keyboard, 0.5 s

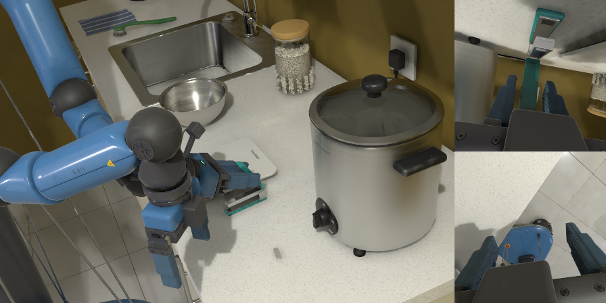R -156 596 624, 0 100 0, -39 0 -92, 94. L -61 653 893, 80 43 42, -46 0 89, 38. Camera 726, -9 55 83, 99 15 0

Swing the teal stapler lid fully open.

L> a2 r2 s2 i2 l4 x38
